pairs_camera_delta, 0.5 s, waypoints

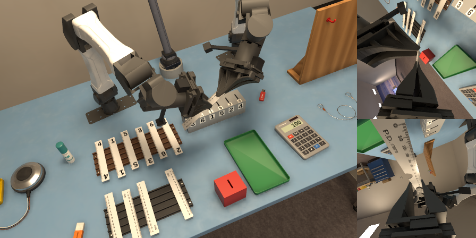R 78 -45 795, 91 -13 39, -34 -78 52, 24. L 112 -72 783, -34 94 8, 69 19 70, 1. Camera 781, -13 -65 -75

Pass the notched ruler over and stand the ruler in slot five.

R: position x=+1 y=-1 z=-1 rotation rx=-0.1 ry=-0.4 rz=+0.3 grip=+26 | L: position x=+0 y=+2 z=+1 grip=-1
